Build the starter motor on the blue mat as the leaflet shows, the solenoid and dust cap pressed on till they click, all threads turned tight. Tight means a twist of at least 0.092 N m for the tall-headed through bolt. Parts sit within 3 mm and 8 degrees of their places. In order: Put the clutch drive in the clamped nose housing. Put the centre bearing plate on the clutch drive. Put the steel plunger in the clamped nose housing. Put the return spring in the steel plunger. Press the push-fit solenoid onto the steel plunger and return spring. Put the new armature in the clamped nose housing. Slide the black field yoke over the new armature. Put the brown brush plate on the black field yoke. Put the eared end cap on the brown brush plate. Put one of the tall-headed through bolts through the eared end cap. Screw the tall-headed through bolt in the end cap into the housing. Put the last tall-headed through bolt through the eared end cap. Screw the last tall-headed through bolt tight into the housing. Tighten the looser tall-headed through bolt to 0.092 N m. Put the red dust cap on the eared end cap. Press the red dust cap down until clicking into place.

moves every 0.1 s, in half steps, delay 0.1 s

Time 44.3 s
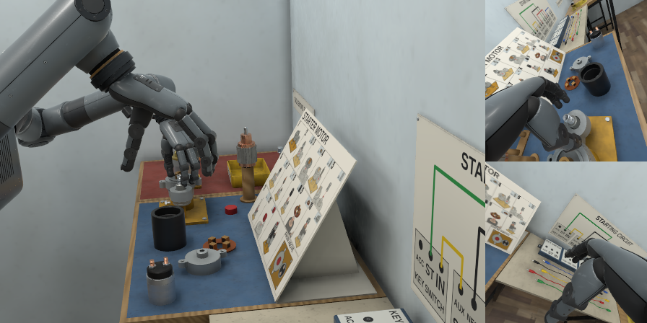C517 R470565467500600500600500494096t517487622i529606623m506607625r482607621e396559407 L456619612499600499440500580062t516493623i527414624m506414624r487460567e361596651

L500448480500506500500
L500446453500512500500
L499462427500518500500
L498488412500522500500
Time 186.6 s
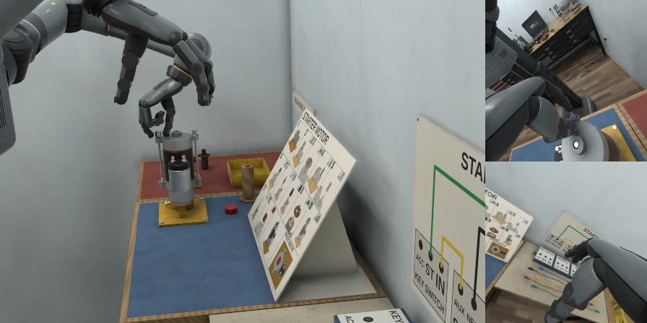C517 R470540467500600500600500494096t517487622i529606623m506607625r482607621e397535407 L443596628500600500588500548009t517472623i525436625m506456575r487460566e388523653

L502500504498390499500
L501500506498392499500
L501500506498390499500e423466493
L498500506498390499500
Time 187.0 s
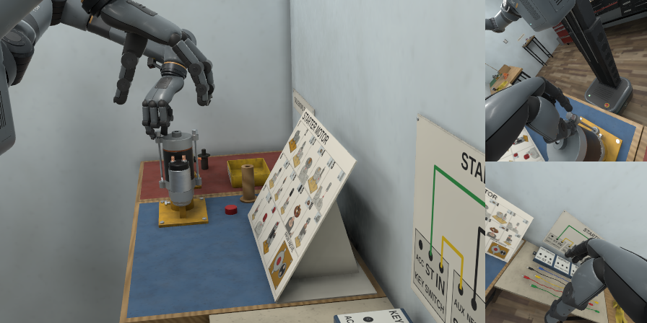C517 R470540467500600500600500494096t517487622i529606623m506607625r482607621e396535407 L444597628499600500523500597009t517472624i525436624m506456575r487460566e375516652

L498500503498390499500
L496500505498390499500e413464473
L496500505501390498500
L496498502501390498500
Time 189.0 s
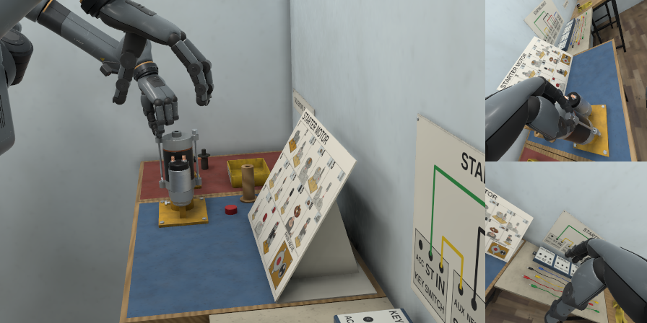C517 R470540467500600500600500494096t517487622i529606623m506607625r482607621e396535407 L443597629500600500453500588000t517465623i525442624m506456573r487460565e358509647

L504500495500612500500m500500497r500500497
L502500494503614500500m500500497r500500497
L500500493503612500500i499513494m500500497
L500500493502612501500m500500497r500500497
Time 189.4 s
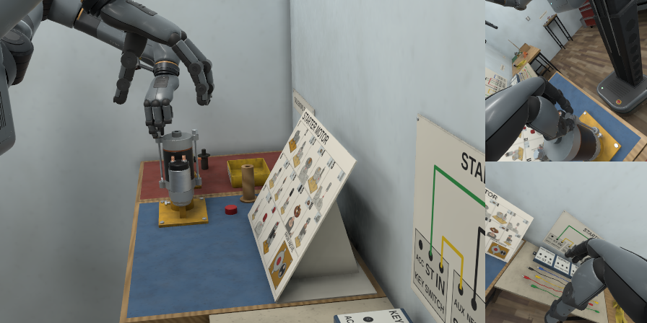C517 R470540467500600500600500494096t517487622i529606623m506607625r482607621e397535407 L443596628501600500536500593000t516465623i524442624m506456570r487460561e376517652

L499500494502612501500
L498500493503612500500i499512495m500500497r500499497
L498500493503612500500e552512494
L496500495503612500500m500500497r500499498
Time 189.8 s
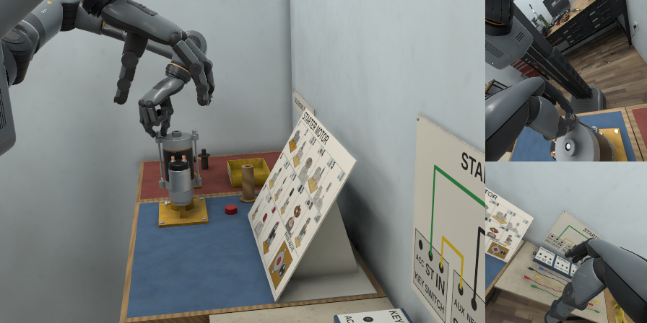C517 R470540467500600500600500494096t517487622i529606623m506607625r482607621e397535407 L443596628500600499597500524000t516465623i524442624m506456566r487459558e389522652

L496500495503614500500
L496500495503612500500
L495500496503612500500i499513495m500499499r500499499
L497500498501614498500
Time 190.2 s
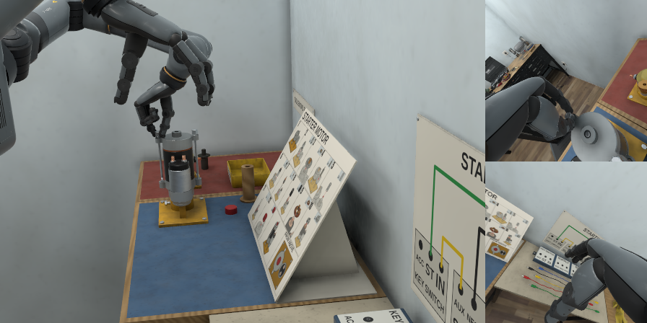C517 R470540467500600500600500494096t517487622i529606623m506607625r482607621e396535407 L442596628500600500588500452000t516464623i525442624m506456564r487459557e392522652

L497500498501614498500
L498500499502612497500
L497500500501614498500
L499500502501614498500
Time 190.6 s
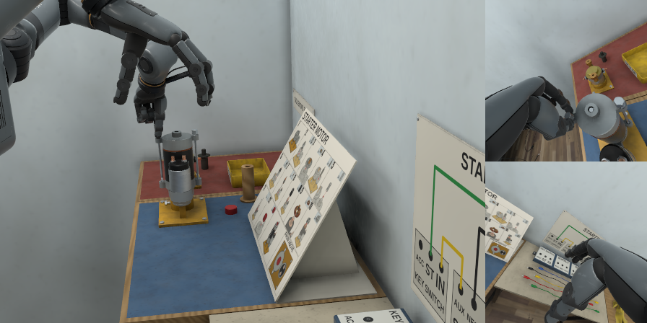C517 R470540467500600500600500494096t517487622i529606623m506607625r482607621e396535407 L442597629500600500510500401000t516464623i525441624m506455564r487458556e382517652

L499498502501604498500
L497498500501566498500
L500498497
L501500498
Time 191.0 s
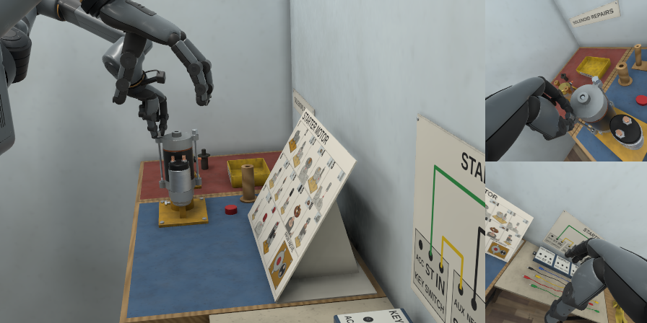C517 R470540467500600500600500494096t517487622i529606623m506607625r482607621e396535407 L442596629500600500471500404000t516464623i525441624m506455564r487458556e368512650

hold
Lt503490497i499511496
L498498499t501497499i500504499
L497498500500496500500t500501500i500499500
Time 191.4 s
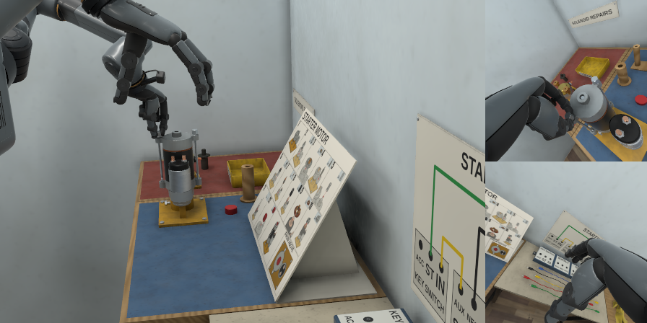C517 R470540467500600500600500494096t517487622i529606623m506607625r482607621e396535407 L442596629500600500472500404000t515464623i525441624m506455564r487458556e368512650

L497498500500490500500t500501500i500499500
L497500500500482500500t500502500i500498500
L498500499500464500500t500502500i500498500
L498500499499440502500t500502500
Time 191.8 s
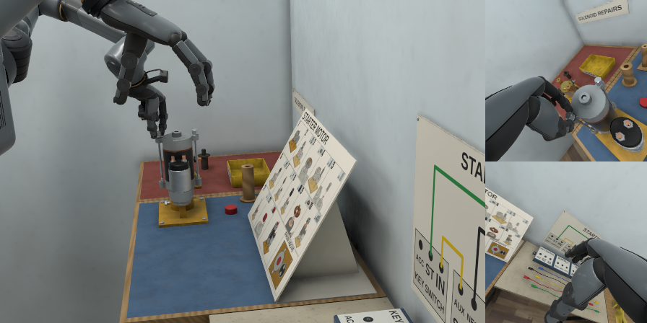C517 R470540467500600500600500494096t517487622i529606623m506607625r482607621e396535407 L441596629500600500487500401003t515466623i525438625m506455564r487458556e372513651

L501502498497416500500
L502502497499400502500
L501500496499392502500t501502500m500501503r500501502
L501500496499390502500t501503500i500499500m500501506r500501505e554520495
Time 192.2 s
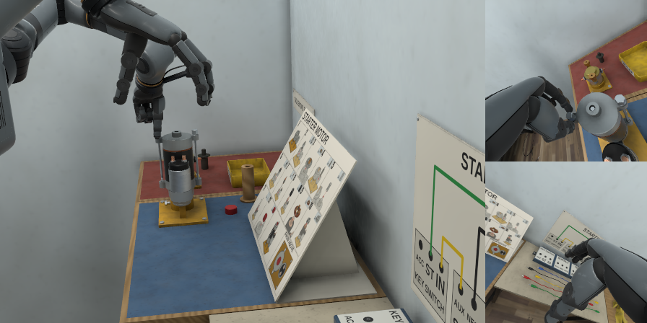C517 R470540467500600500600500494096t517487622i529606623m506607625r482607621e396535407 L442596628500600499556499417005t515468623i525438625m506455564r487458557e387520652

L500500497499390502500m500502507r500502506
L502500497500390500500m500500507r500502506
L503502500499392502500t501501501m500500505r500501505
L503500500499392502500t501501501r500500504
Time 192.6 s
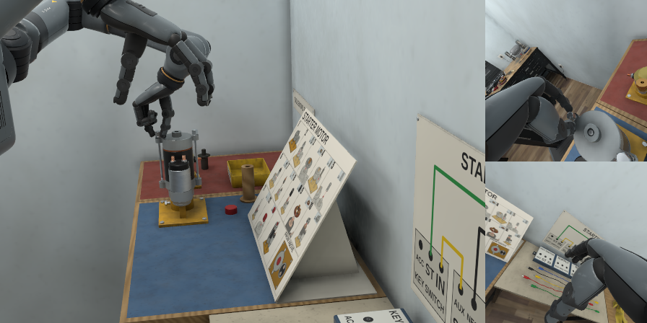C517 R470540467500600500600500494096t517487622i529606623m506607625r482607621e396535407 L442596628500600500600500497008t516471623i525437625m506456573r487460565e393523652

L503500502498390499500i500499500m500500502
L503500502498390499500
L502498501497390500500
L500500503498390499500
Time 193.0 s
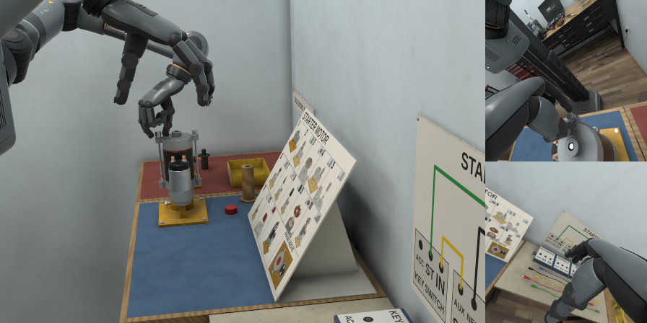C517 R470540467500600500600500494096t517487622i529606623m506607625r482607621e396535407 L443596627499600500576500565008t517471624i525436625m506456575r487460566e386521653

L502500504498390499500
L502500504498390499500
L501500506498390499500e417466488
L498498506498392499500
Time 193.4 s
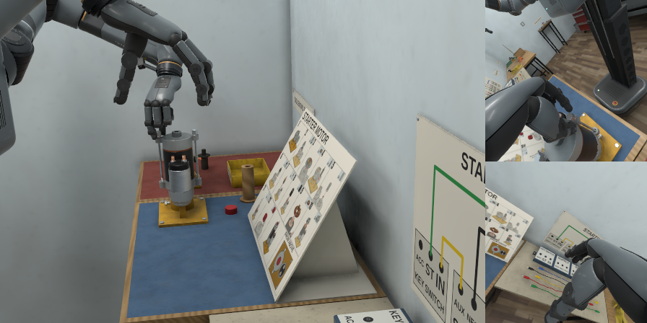C517 R470540467500600500600500494096t517487622i529606623m506607625r482607621e396535407 L444597628499600500501500600009t517471624i525436625m506456575r487460566e370514651

L498498503500392497500
L496500505501390498500
L496500502498390499500
L496500502500398497500e439464457
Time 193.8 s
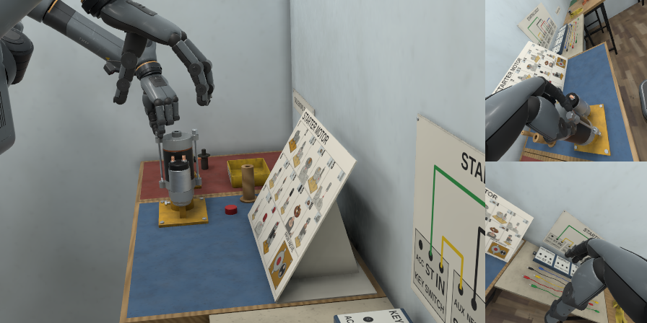C517 R470540467500600500600500494096t517487622i529606623m506607625r482607621e396535407 L443596629499600499427500568009t517471624i525436625m506456575r487460566e353506644

L497498500501438498500
L500498497501480498500
hold
hold
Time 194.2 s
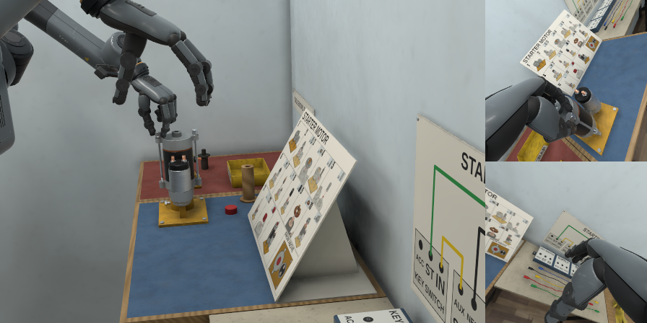C517 R470540467500600500600500494096t517487622i529606623m506607625r482607621e396535407 L443596629500600500411500545009t517471624i525436625m506456575r487460566e349502641

hold
hold
L497498498500502500500t500494500i500504501
L500500497500504500500
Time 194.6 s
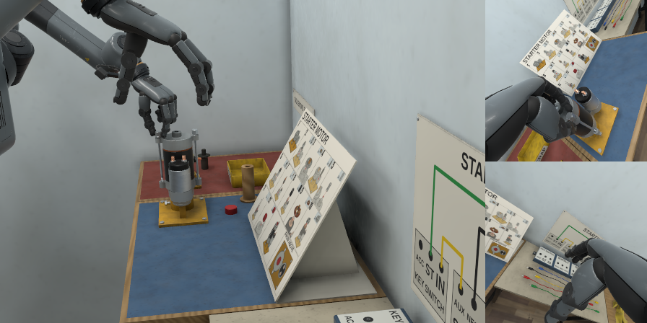C517 R470540467500600500600500494096t517487622i529606623m506607625r482607621e396535407 L443596629500600500411500546007t517470624i525436625m506456575r487460566e349502640

L501500498500508500500t500494500i500505500
L500500500500514500500t500499499i499507499
L501500498500528500500t500498499i499504499
L501500498500548500500t501492497i500508497m500500499
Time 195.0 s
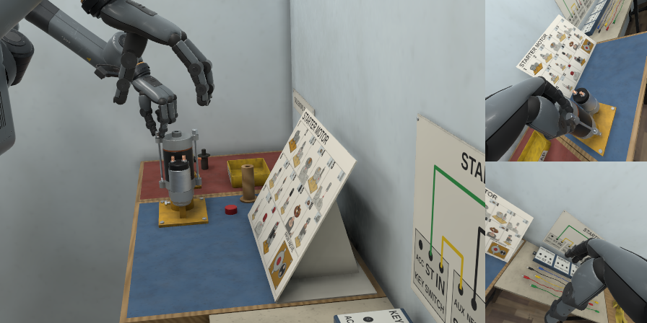C517 R470540467500600500600500494096t517487622i529606623m506607625r482607621e396535407 L443596629500600500418500557003t517468624i525441626m506456575r487460566e350504642

L500500497500576500500t501486496i499512495m500500497r500500497
L501502496500600500500t502484496i499513495
L502500494502610501500t502484495i499514495m500500497r500500497
L502500494502612501500t503483494i499515494m500500497r500500497
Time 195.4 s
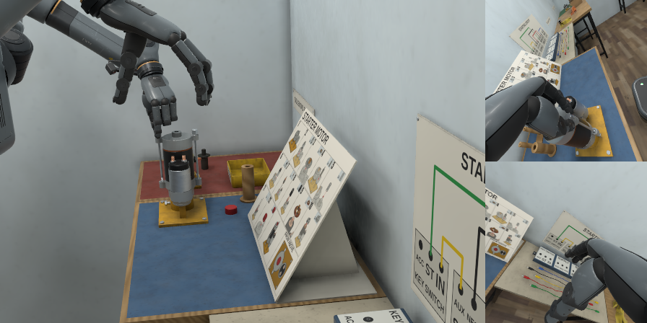C517 R470540467500600500600500494096t517487622i529606623m506607625r482607621e396535407 L443596628500600500473500596000t516465623i524443625m506456572r487460563e363511649

L500502493502610501500m500500497r500500497
L499500492503612500500m500500497r500500497
L496500492503612500500m500500497r500500497
L496500492502612501500
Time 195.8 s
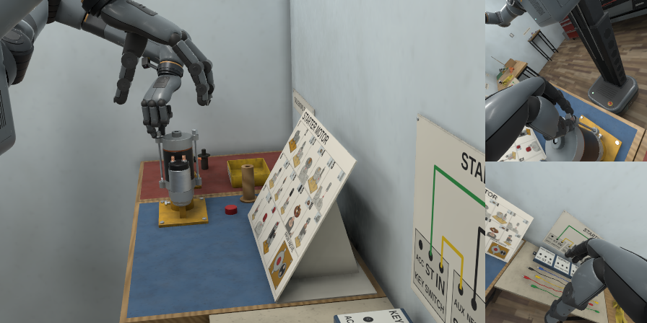C517 R470540467500600500600500494096t517487622i529606623m506607625r482607621e396535407 L443596628501600500554500584000t515466623i524444624m506456568r487460560e380518653

L496500492502612501500m500500497r500499498
L495500494503614500500
L495500494503614500500e540506493
L494500495503612500500t504482494m500499498r500499499
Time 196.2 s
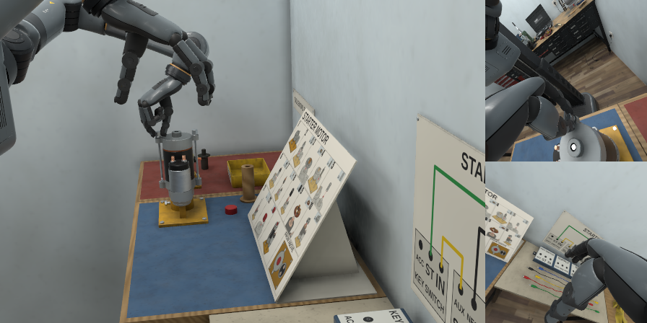C517 R470540467500600500600500494096t517487622i529606623m506607625r482607621e396535407 L442596628500600499599500514000t516466623i524444624m506456565r487459558e391522652

L494500495503612500500
L495500496503614500500
L494500498501614498500r500499499
L494500501501612498500
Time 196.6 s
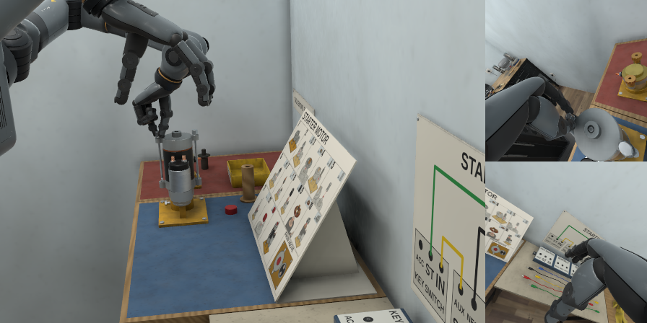C517 R470540467500600500600500494096t517487622i529606623m506607625r482607621e396535407 L442596629500600499576500434000t516466623i524443624m506455564r487458557e390521652

L494500501502612497500
L497500500502614497500
L497500500501614498500
L497500500501606498500
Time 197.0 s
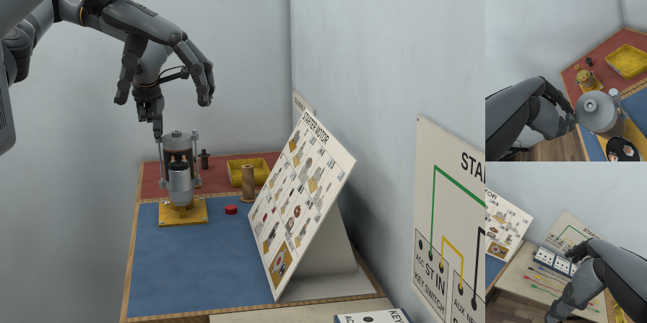C517 R470540467500600500600500494096t517487622i529606623m506607625r482607621e396535407 L442596629500600500500500400000t516465623i524443624m506455564r486457556e376515652

L497498500501566498500
hold
L498500499500504500500
hold
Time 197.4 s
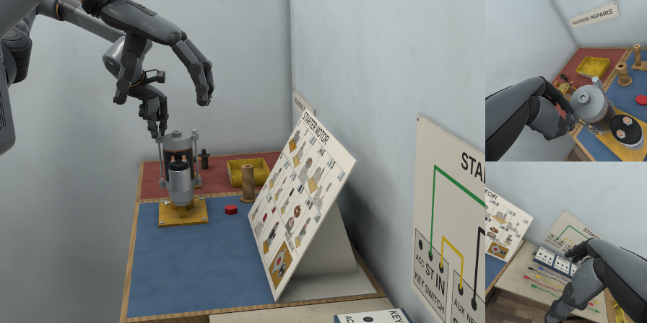C517 R470540467500600500600500494096t517487622i529606623m506607625r482607621e397535407 L442596629499600500471500404000t516465623i524443625m506455564r486457556e367512650

Lt502487496i499511496
L496498499498498499500t501496499i500504499
L496500499498494499500t500501500i500499500
L496500499500490500500t500502500i500499500
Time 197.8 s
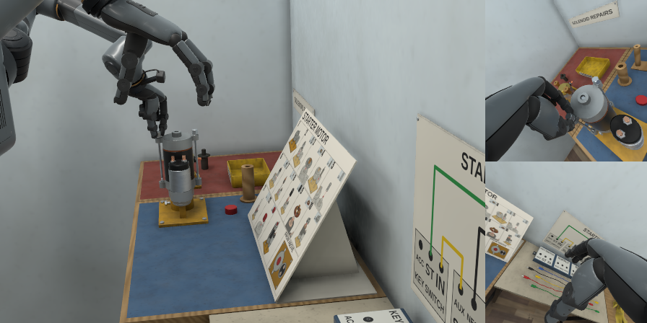C517 R470540467500600500600500494096t517487622i529606623m506607625r482607621e396535407 L442596629500600500473500404001t516466623i525441625m506455564r486457556e367512650

L496500499500482500500t500502500i500499500
L498500499500464500500t500503500i500499500
L500500497499442502500t500504500i500497499
L499502494497418500500
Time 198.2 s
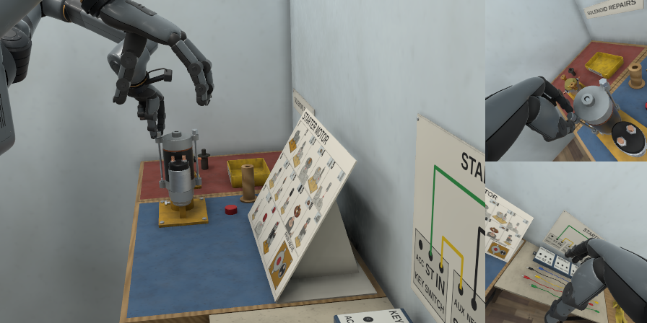C517 R470540467500600500600500494096t517487622i529606623m506607625r482607621e397535407 L441596629500600500500500400005t516469623i525439625m506455564r486457556e375515652

L501502496499398502500i500497499
L501500496499392502500t501501500i500499500m500501503r500501502
L501500496499390502500m500500506r500501505e552518497
L500500497499390502500m500500506r500500506
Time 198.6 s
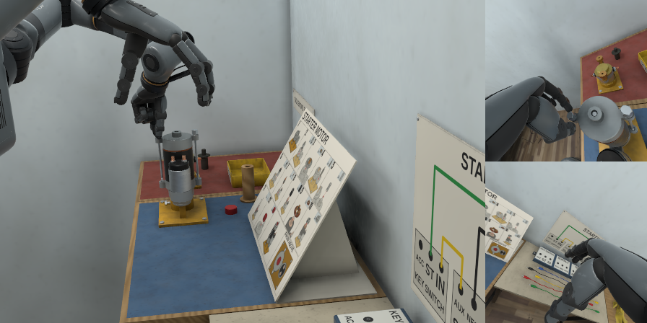C517 R470540467500600500600500494096t517487622i529606623m506607625r482607621e396535407 L441596628500600499579499439008t516471623i525436624m506456568r487458560e390521652

L501500498500390500500m500500506r500501505
L501502498499390502500i500499500m500500505r500501505
L504500498499390502500m500501504r500501504
L503500500500390500500m500500503r500501503
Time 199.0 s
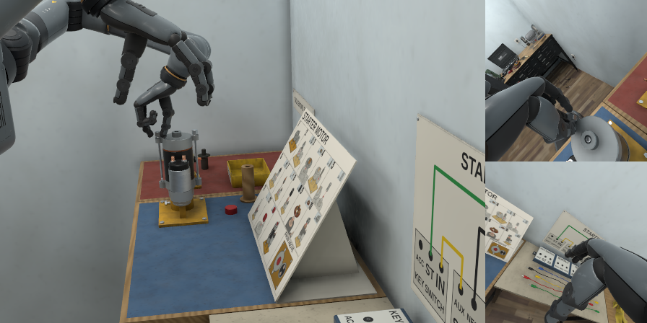C517 R470540467500600500600500494096t517487622i529606623m506607625r482607621e396535407 L442596627500600500600500508008t517471623i525436624m506456573r487459565e392523652

L503500500498390499500
L503498502498390499500
L502498504498390499500
L502500504498390499500
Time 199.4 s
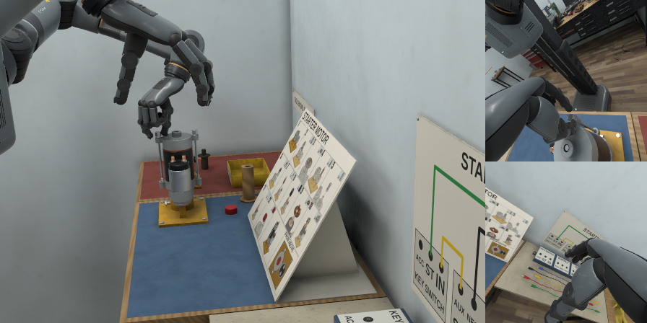C517 R470540467500600500600500494096t517487622i529606623m506607625r482607621e396535407 L443596627499600500560500580009t516471623i525436624m506456575r487460567e382519653

L502500504498390499500e423470493
L502500504498390499500
L500498503500392497500
L498498506500392497500
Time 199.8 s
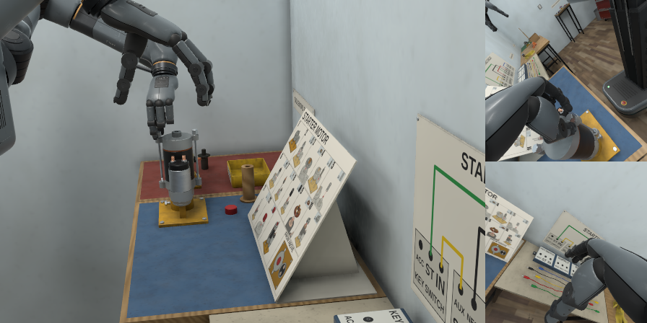C517 R470540467500600500600500494096t517487622i529606623m506607625r482607621e397535407 L444596628499600500481500598009t516471623i525436624m506456575r487460567e365512650

L496500505498390499500e416464465
L498500503498390499500
L498498503500398497500
L497498500501436498500
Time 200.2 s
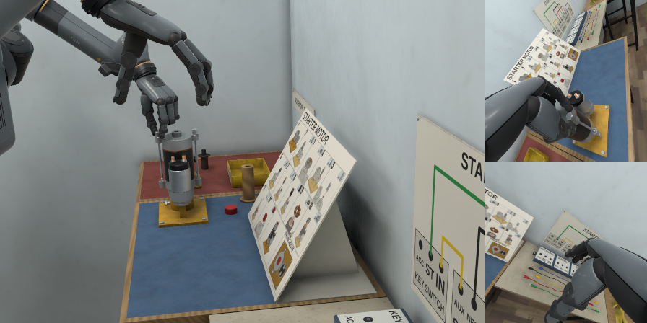C517 R470540467500600500600500494096t517487622i529606623m506607625r482607621e397535407 L443596629499600499415500553009t516471623i525436624m506456575r487460567e351504642

hold
hold
hold
hold
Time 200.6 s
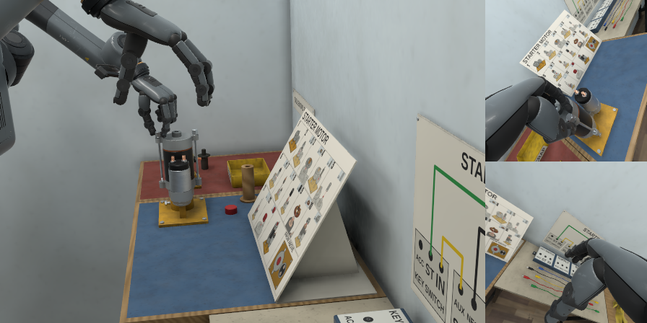C517 R470540467500600500600500494096t517487622i529606623m506607625r482607621e396535407 L443596629500600500411500545009t516471623i525436624m506456575r487460567e350502640

L497500500501500498500
Lt500496500i499503500
L498500499500504500500
L500500500500508500500t500496500i499503500
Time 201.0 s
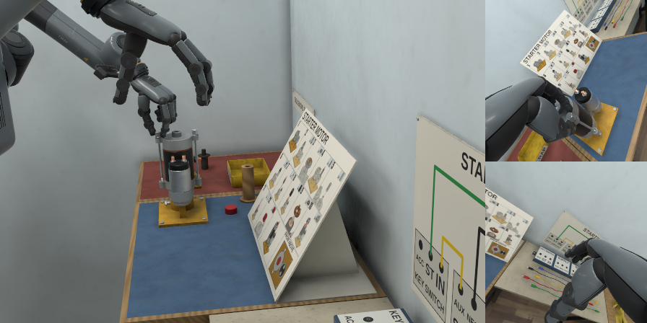C517 R470540467500600500600500494096t517487622i529606623m506607625r482607621e396535407 L443596629500600500411500546005t517469623i525438625m506456575r487460567e349502640

L502500501500508500500t500496500i499504500
L501500498500520500500
L500500497500538500500t500501500i500499500
L500502497500562500500t501495498i500505498m500500499r500500499e529530529
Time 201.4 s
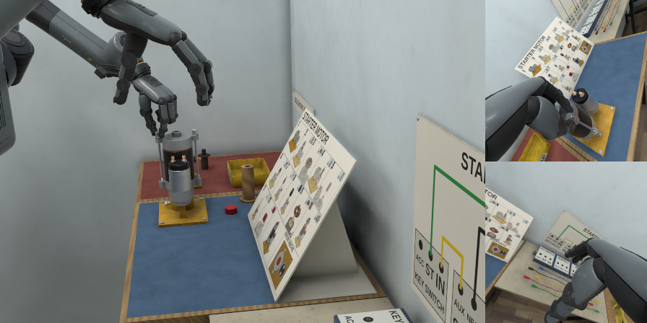C517 R470540467500600500600500494096t517487622i529606623m506607625r482607621e396535407 L443596629500600500420500560003t516467624i525440625m506456575r487460567e351504642

L502502497502588501500t502488496i499511496m500500497r500500497
L504500495502606501500t502483495i499516494
L502500494500612500500m500500497r500500497
L500500493500612500500m500500497r500500497
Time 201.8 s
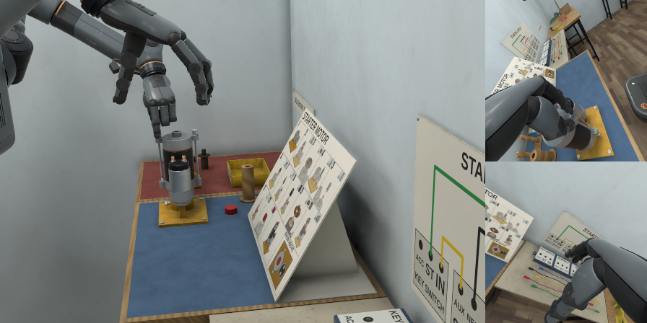C517 R470540467500600500600500494096t517487622i529606623m506607625r482607621e396535407 L443596629500600500483501599000t516465623i524443624m506456572r487460564e365512650

L499500492503612500500t503484495m500500497r500500497
L499500492503612500500i499512495m500500497r500500497
L497500490502612501500m500500497r500500497
L496500492502612501500
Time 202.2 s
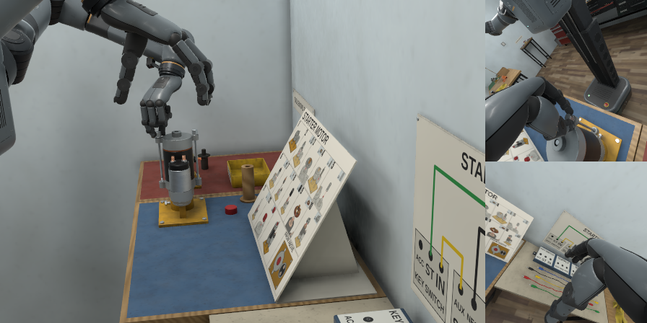C517 R470540467500600500600500494096t517487622i529606623m506607625r482607621e396535407 L443596628501600499563500578000t516466623i524444623m506456568r487460560e382519653

L494500491503614500500m500500497r500499498
L493500492503612500500
L493500492503612500500e536502492
L492500494503612500500m500499498r500499499
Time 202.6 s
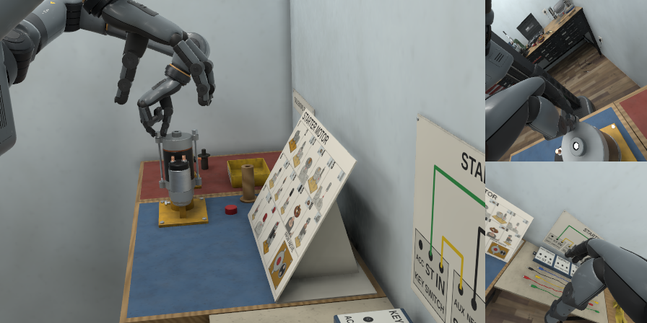C517 R470540467500600500600500494096t517487622i529606623m506607625r482607621e396535407 L442596629501600499600499492000t516466623i524443624m506456565r487459558e391522652

L492500494503614500500
L492500497503612500500
L491500498503612500500t502483494r500499499
L493500500503614500500
